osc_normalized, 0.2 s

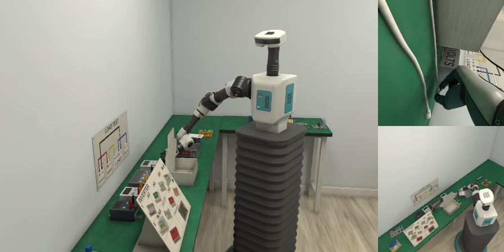R 218 -652 23, 41 -73 -54, 89 46 5, 1, tips 14 35 125, 16 57 127, 6 45 63, -10 42 56, -22 42 51. Base. Camera 1685 870 920, -72 -63 -30, -65 76 -1

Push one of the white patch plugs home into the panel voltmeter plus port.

[-0.024, -0.145, 0.115, -0.005, 0.000, -0.042, 1.00, 0.000, 0.000, 0.000, 0.000, 0.000, 0.000, 0.000, 0.000, 0.000, 0.000, 0.000, 0.000, 0.000, 0.000, 0.000, 0.000, 0.000, 0.000]
